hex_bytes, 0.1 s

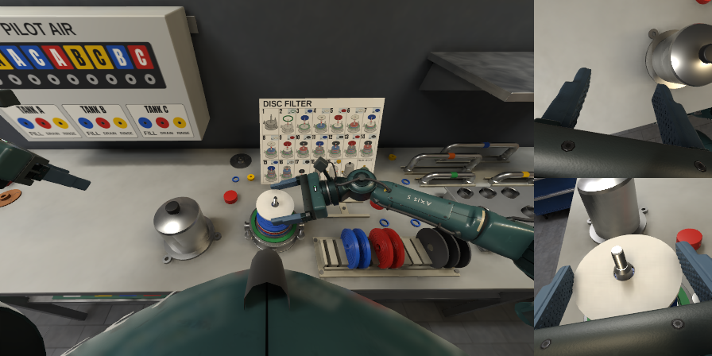R 24 418 302, -94 34 1, 0 -1 100, 97. L -398 289 270, 17 91 38, 91 0 -42, 61. Base. Head 0 47. Camera 560, 0 73 68, 100 0 0

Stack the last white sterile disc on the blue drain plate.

7907F7829800800800351800800800800800800731800800800800800
